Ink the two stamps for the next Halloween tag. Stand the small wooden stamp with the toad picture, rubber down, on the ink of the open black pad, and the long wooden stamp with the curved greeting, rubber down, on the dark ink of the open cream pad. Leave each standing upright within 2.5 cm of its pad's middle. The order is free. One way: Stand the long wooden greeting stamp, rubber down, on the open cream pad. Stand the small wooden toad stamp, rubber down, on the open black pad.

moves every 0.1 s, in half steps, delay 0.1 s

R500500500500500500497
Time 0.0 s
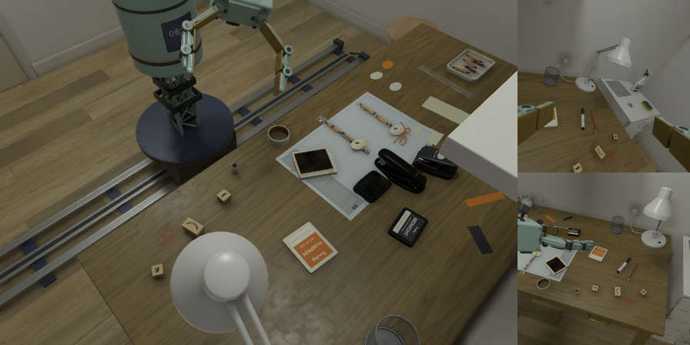C552 R488621399495544410407466489176e470471502

R497506498501502498500
R493518493499506497488
R483538485501512494500
R475560475501520491476
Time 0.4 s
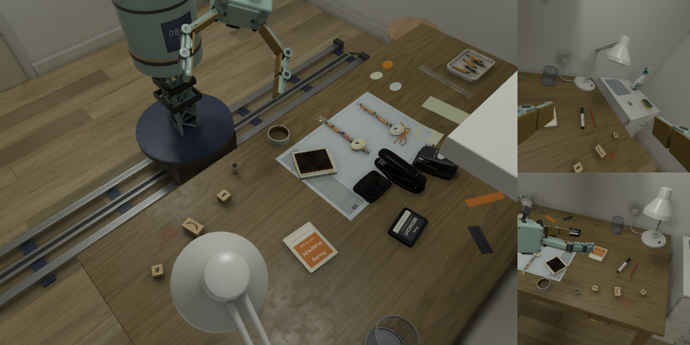C552 R487624397492545411405468492176e472473499

R465578469501526487500
R461592464502530485464
R457600464502532485500
R458602462503532483475
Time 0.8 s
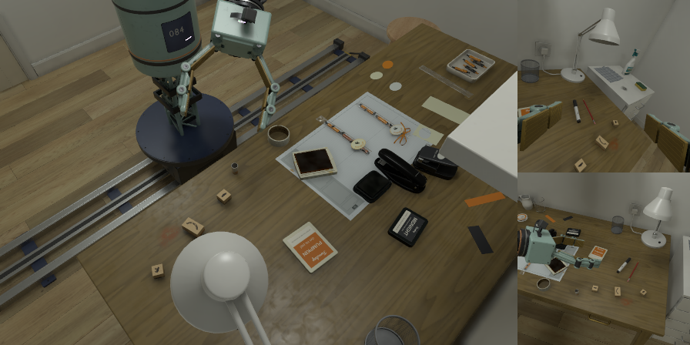C552 R478642390479547414403478512140e479487485

R458602462502534482500
R455600463502534482487
R458602462503532483500
R458600462503532483489
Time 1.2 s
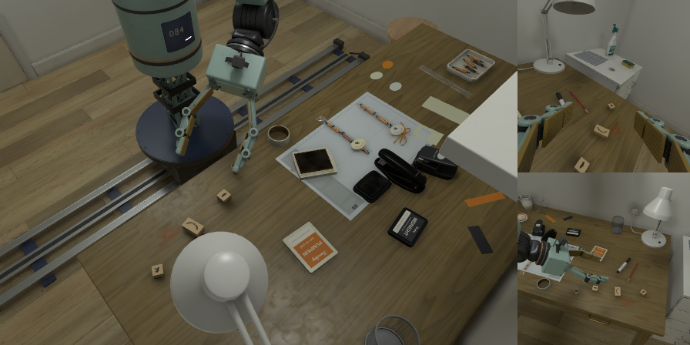C552 R470664382465552422407490535117e484505469

R460592466503530483500
R465584469504526486496
R473562476503520488500
R482544484501512491500
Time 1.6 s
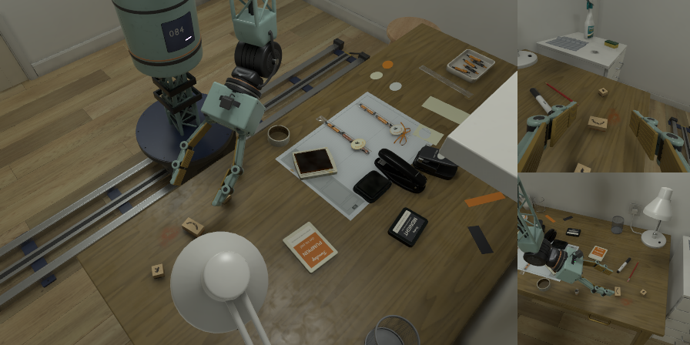C552 R462681375456557431415498553105e484518458

R491522492500506496500
hold
R500500500501500498500
hold
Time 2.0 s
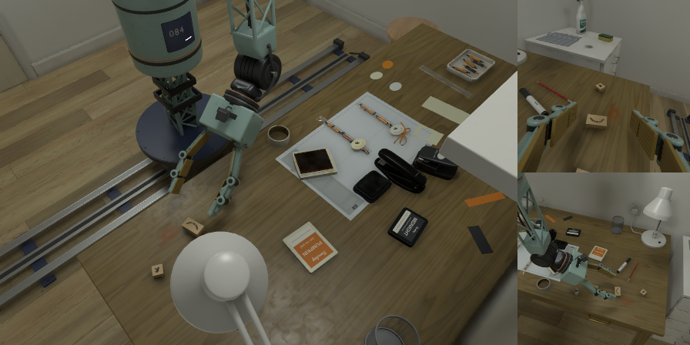C552 R461684374455558432417500555105e483521457

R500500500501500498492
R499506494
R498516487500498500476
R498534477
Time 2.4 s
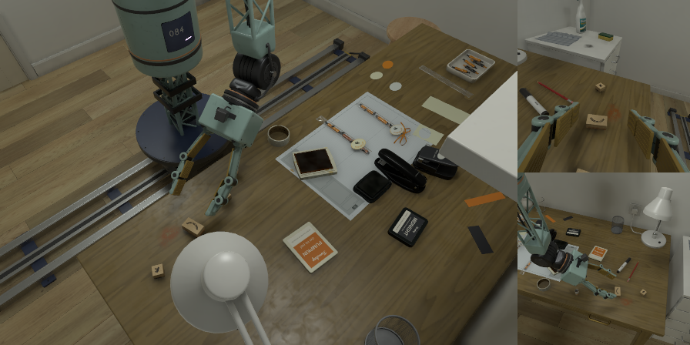C552 R461685373455558432416500555088e483522456

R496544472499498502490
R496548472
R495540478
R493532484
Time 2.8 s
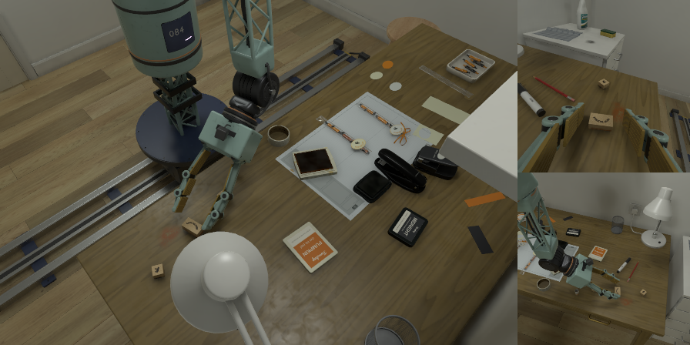C552 R460694368455558432416499555078e483531450

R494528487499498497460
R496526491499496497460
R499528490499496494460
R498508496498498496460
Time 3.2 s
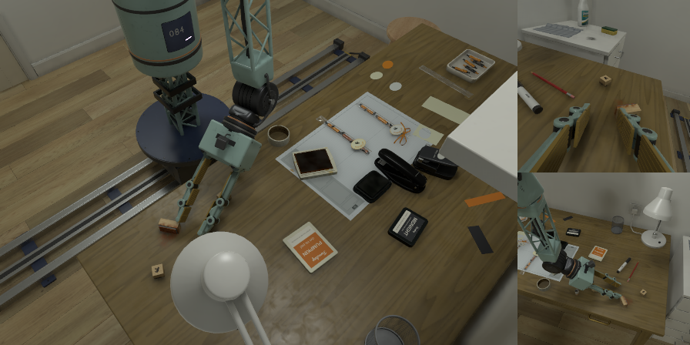C552 R459699366455558432416499554040e483535447

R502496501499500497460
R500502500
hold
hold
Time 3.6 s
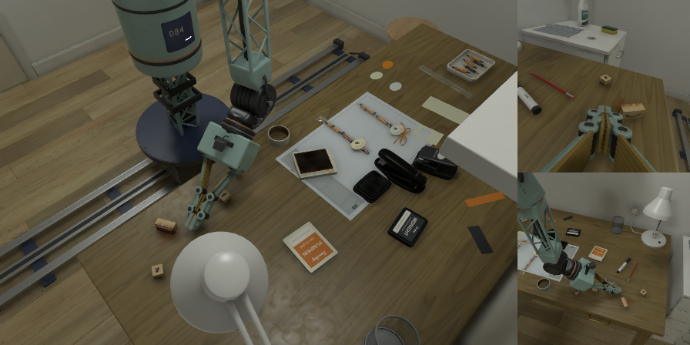C552 R459699366456558431416500554000e482535447

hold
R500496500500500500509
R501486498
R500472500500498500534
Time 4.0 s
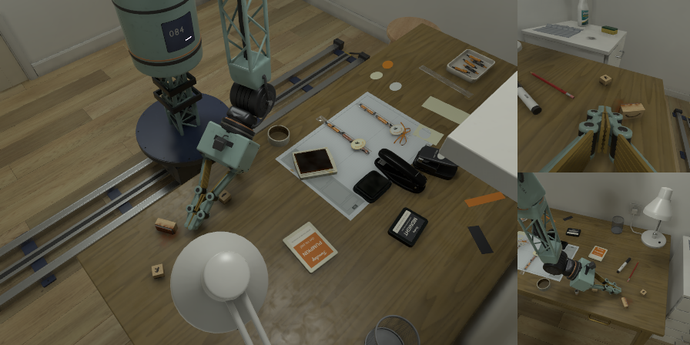C552 R459698366456558431416500554000e482534448

R496450502
R486436508497494501540
R463444517491484504540
R442464525486474508540
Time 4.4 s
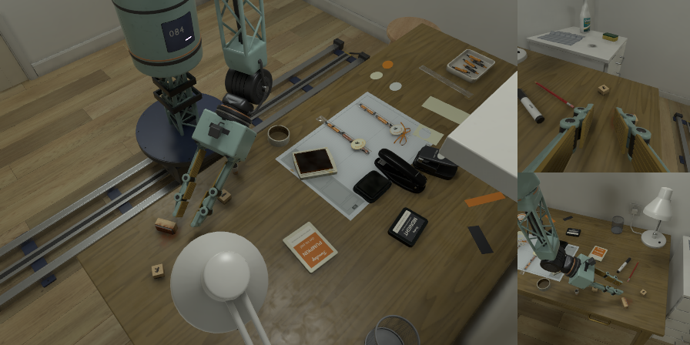C552 R455686368459556428413500549055e477524451

R439484526483470508537
R447496524486474508531
R461502518490482505500
R474502512492488505500
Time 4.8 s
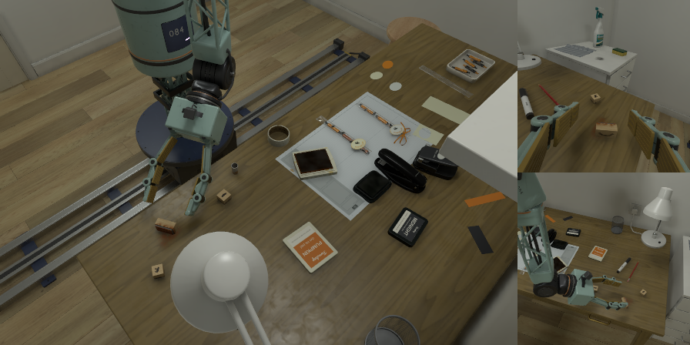C552 R445684372472548417405500532100e468526445

R487500506
hold
hold
R498512496500500500493
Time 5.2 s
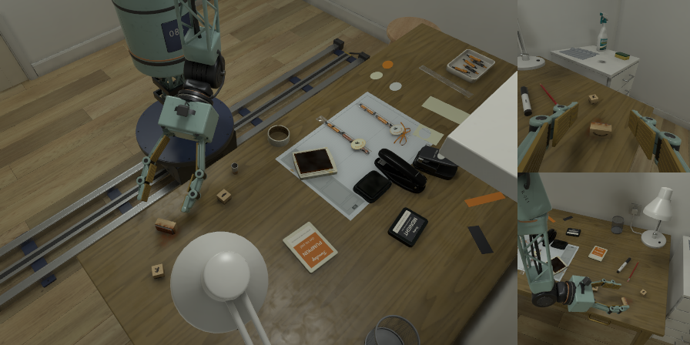C552 R443684373473546415405500530100e466528443

R498526492500500500479
R497542486
R495548485498500499479
R495546490
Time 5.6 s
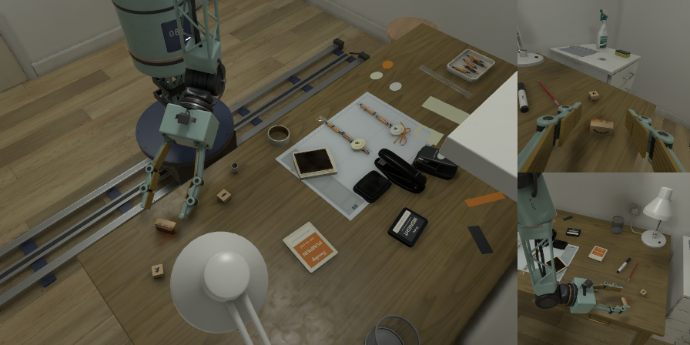C552 R442692371473545415405500530078e466535439

R497538493500500500500
R500532500
R500526500500500500460
R500518500500500500460
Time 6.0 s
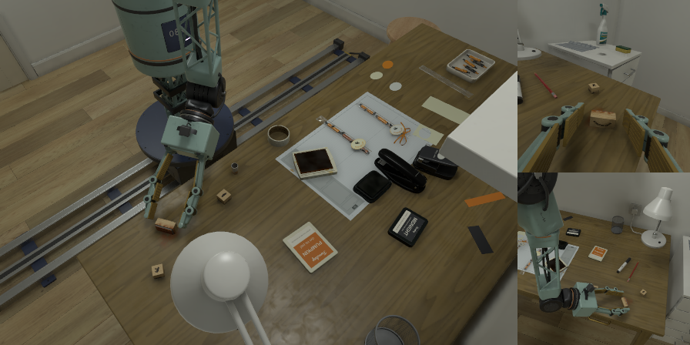C552 R442699370473545415405500530069e467543436

R500508500500500500460
R500500500500500500460
R500500500500500500490
R500500500500500500490
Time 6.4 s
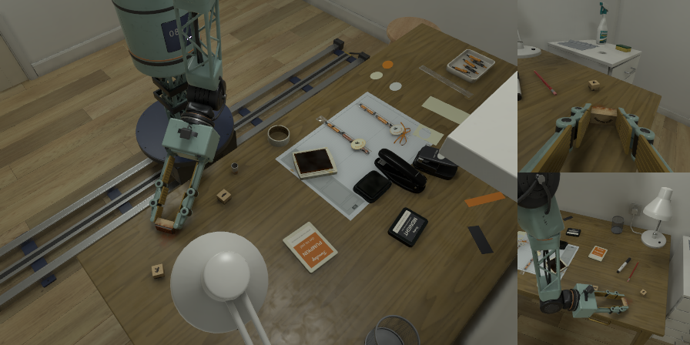C552 R442700370473545415405500530049e467544436

R500500500500500500490
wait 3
R500486500
R500472500
R500448500
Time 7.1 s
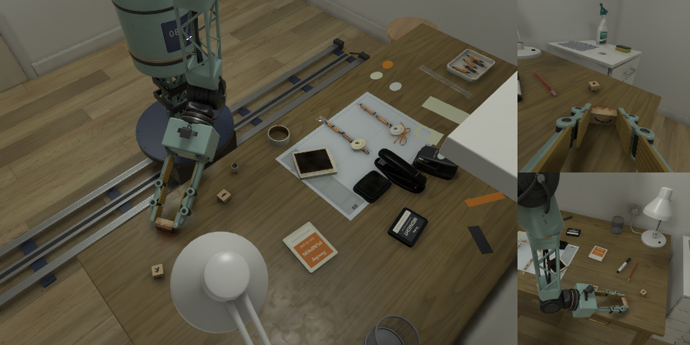C552 R442697370473545415405500530049e467541437

R503432502503500499500
R522428509513502498500
R546438517523504500500
R567462525533506499500
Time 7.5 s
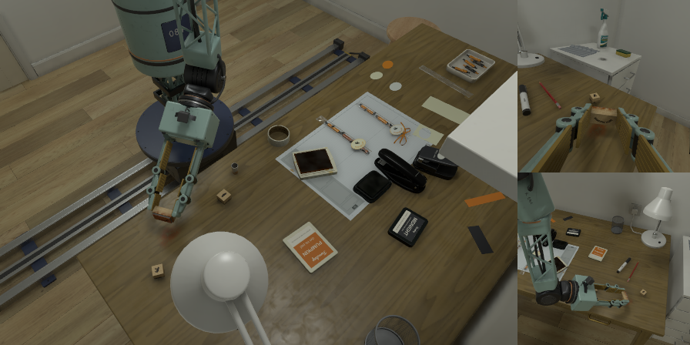C552 R446684372473551418405498530049e467523446

R580484531539504498500
R583496533542504498500
R583496533540502496500
R578496530536500494500
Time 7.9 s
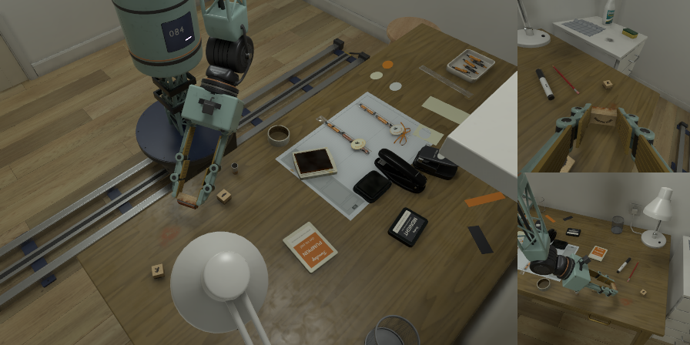C552 R462681378470570435406490532049e473508460

R570498527533500492500
R562500525530500493500
R556500523528500494500
R555500522525498494500
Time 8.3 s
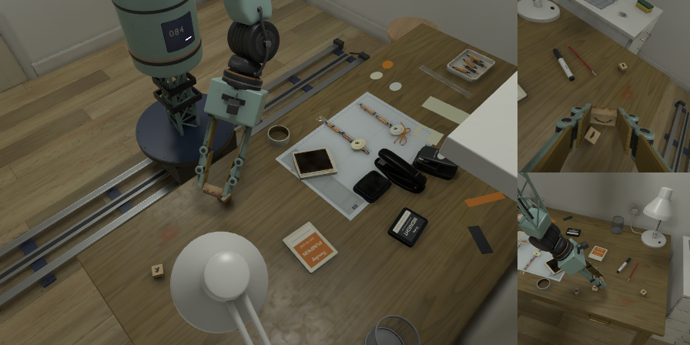C552 R476681384472583451406486530049e475503466

R553500524523498493500
R552500523521500492500
R550502522524500491500
R549502523524498491500
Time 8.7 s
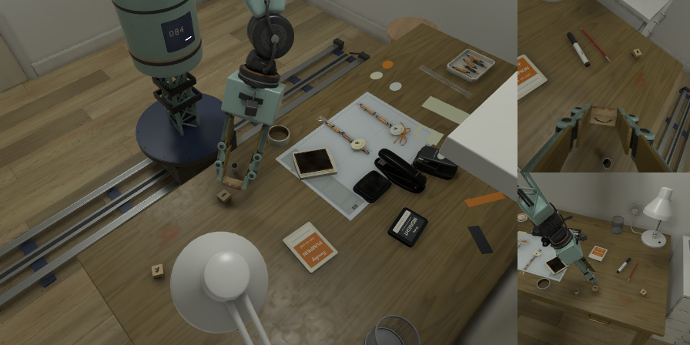C552 R487680389476590464405485528049e477501468

R549502523524498491500
R551502524524498491500
R552502525527498491500
R558502529530498490500
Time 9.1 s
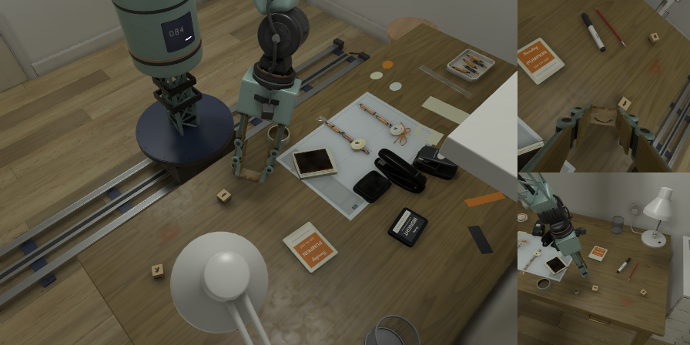C552 R498680393481596479404486524049e478502468

R563502532533498488500
R569502533535498486500
R573502534538498484500
R575502535539498482500
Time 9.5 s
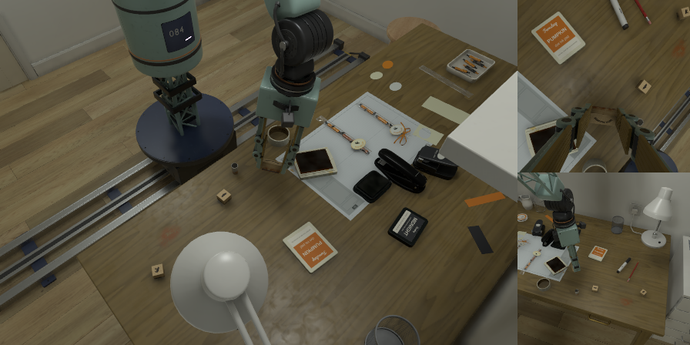C552 R512680400488599501403488520049e480507465

R573502534539498482500
R572500535539496482500
R570500534539496482500
R563502532538498484500
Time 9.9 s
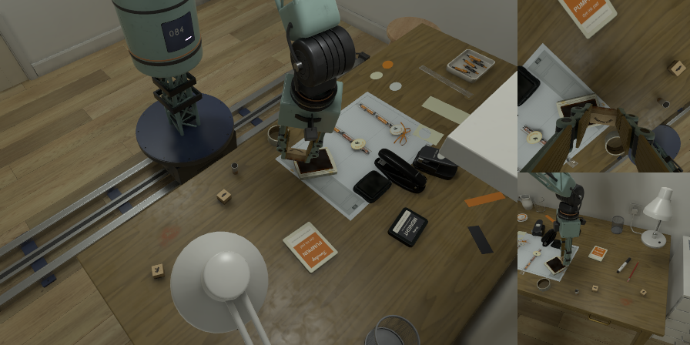C552 R527679407497597526401493514049e483518458

R554502527534500483500
R541502521527500486500
R528502515518500490500
R514502508510500495500
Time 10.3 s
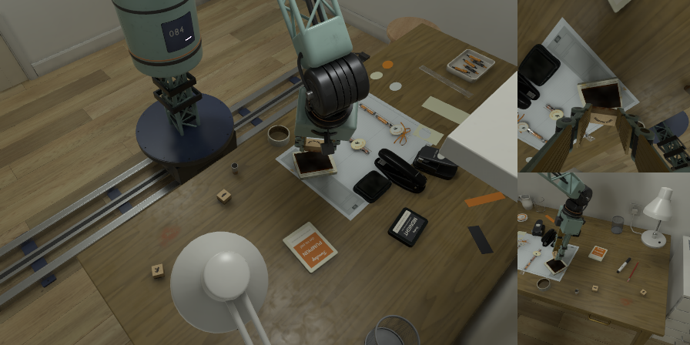C552 R537679411504590543401499512049e485528453

hold
hold
hold
R500502500
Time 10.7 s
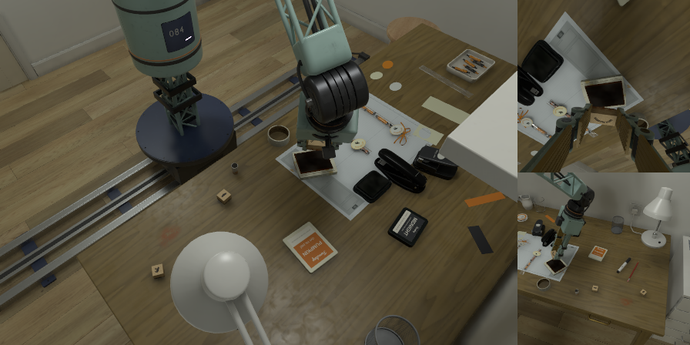C552 R537679411506589545401500513049e485529452

R500510500
R499524502
R499542502
R499554502
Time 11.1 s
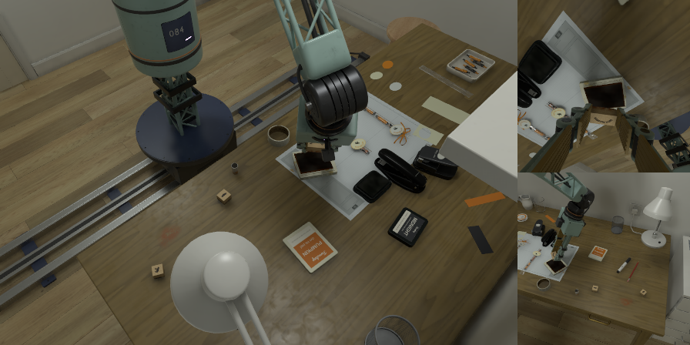C552 R537684412505589545401500512049e486532451

R499554502
R499542502
R499528502
R500518500498500499527
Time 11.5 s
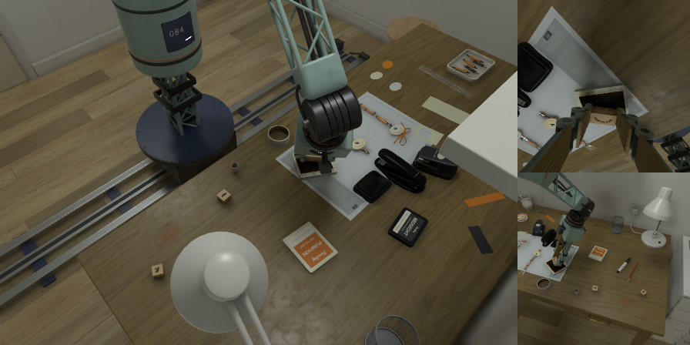C552 R537693412505589545401500513049e487538448

R501508498
hold
R500500500
hold
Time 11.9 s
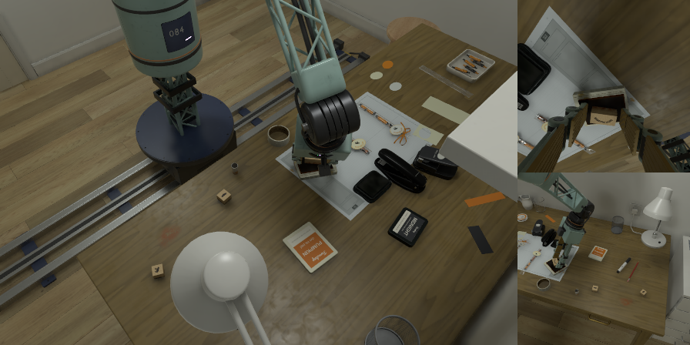C552 R537694412506589545401500512076e487539448

hold
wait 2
R499488497
R499472494
R496448488499502502500
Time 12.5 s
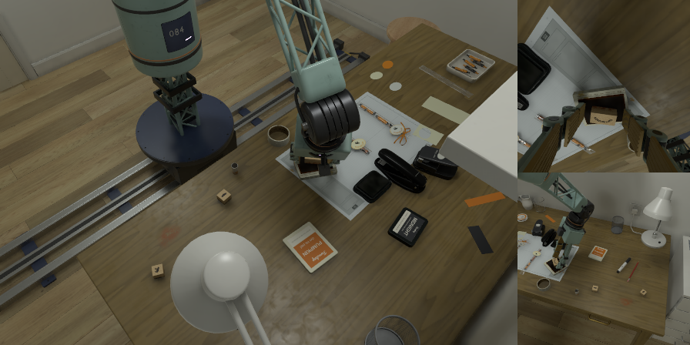C552 R537693411506589545401500512076e486537449

R489436479496504502500
R470440465489508510500
R451458453481514516500
R442480450476518520500
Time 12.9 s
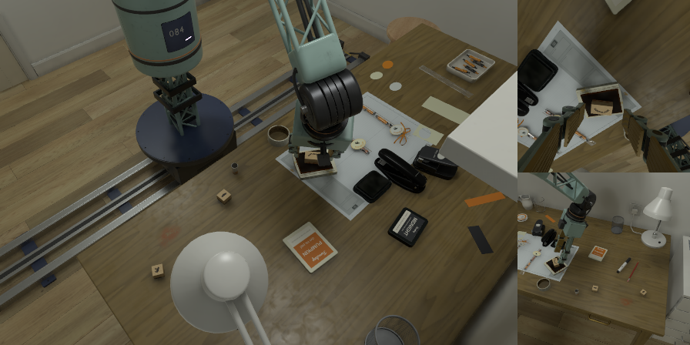C552 R533681406504592539402497517076e482527452

R437494449474520524500
R437502449471518524500
R437504449471518524500
R436502451471518524500
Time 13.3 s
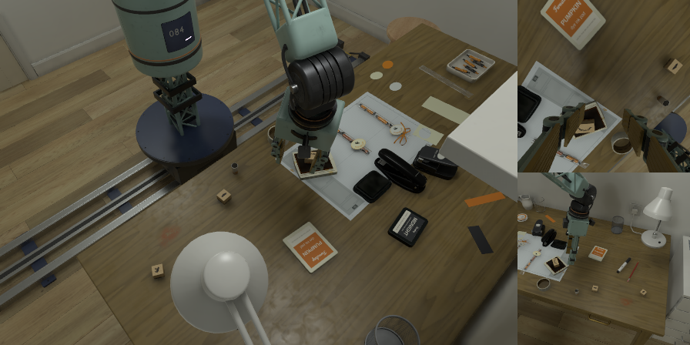C552 R520679395495597522406487532076e479520455

R437502449471518524500
R439500450471518524500
R439502450470518526500
R437502449470520526500
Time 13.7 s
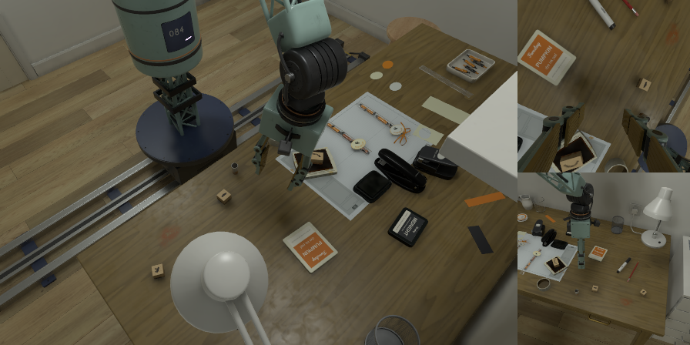C552 R507679385482598506414481548076e479517456

R437502449470520526500
R437502449470518526500
R439504450470518526500
R438504452470518526500
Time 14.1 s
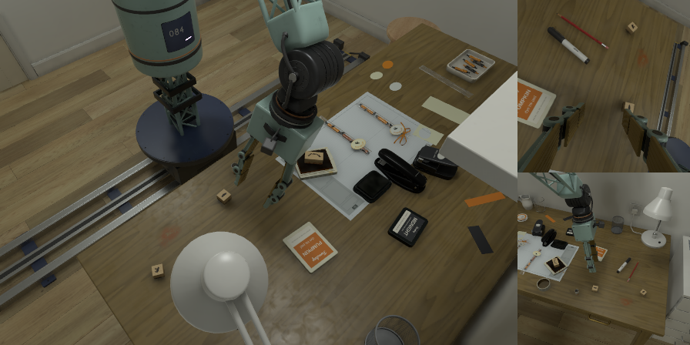C552 R494679375466594491425479563076e480519456

R436502451470518526497
R437500449468518525500
R439500450468518525500
R439502450470518526500
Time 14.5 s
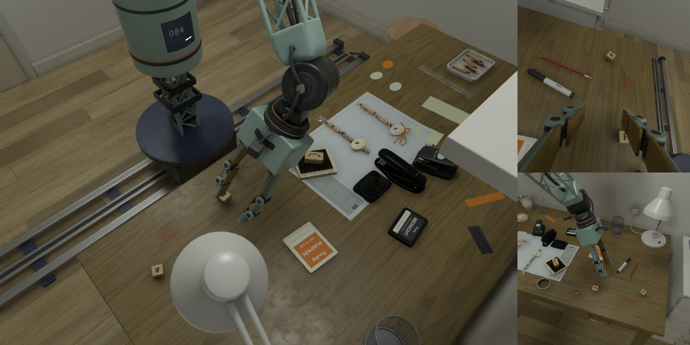C552 R481679365451585479438483577073e482524453

R439504450470518526500
R436504451470518526500
R436504451470518526500
R434504447471518524500
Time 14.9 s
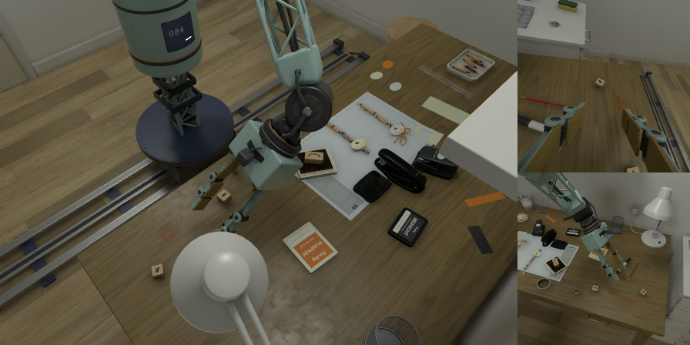C552 R469679354435571472452490587073e483536447

R432508446471518524500
R432516446478512520500
R439524450486506515500
R452520463492502509500
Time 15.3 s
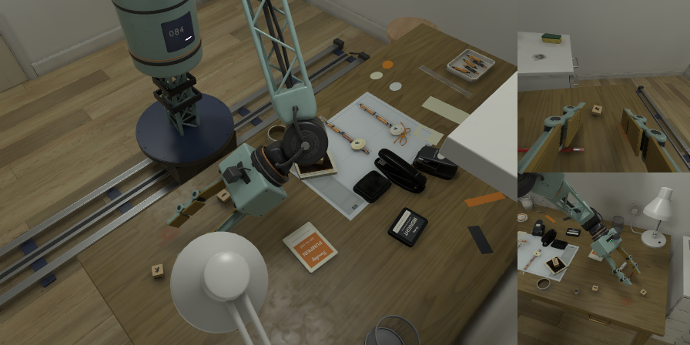C552 R455681344423557471463498593073e481549440

R468518476495500504500
R486510489
R495504497
hold
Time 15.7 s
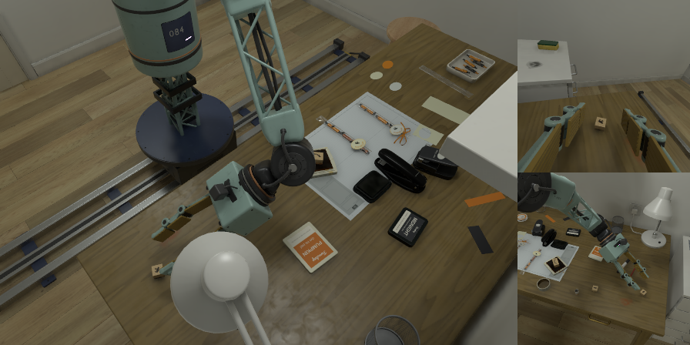C552 R450684339422555470464500593073e479553438

hold
R495512497500498500494
R487524494500500500484
R479540492500500500500
